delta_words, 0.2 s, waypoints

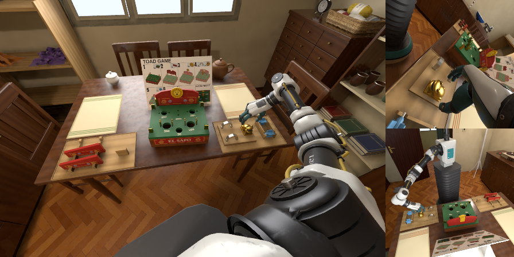R 309 583 543, -3 99 14, -99 0 -17, 68, tips 15 5 124, 23 88 125, 6 88 125, -10 40 66, -22 39 60. Base. Head -30 48. Camera 684, 1 77 64, 100 -1 0

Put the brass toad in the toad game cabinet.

R left 1 down 21 near 2 tipaway 0 close 10t500505500i500494500m500495500r500500500l500500500 B500500500 E501500
